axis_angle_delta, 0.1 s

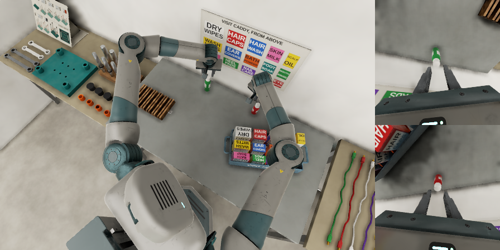R 795 101 928, 34 -4 -94, 11 99 0, 40. L 710 415 956, 26 21 -94, -63 78 0, 40. Base. Camera 116 -85 1890, 27 33 -90, 73 -68 -3

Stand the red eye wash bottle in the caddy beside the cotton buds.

right position: 0.0 -0.3 0.1
left position: 0.1 -0.2 0.0
base: 0.0 0.0 0.0
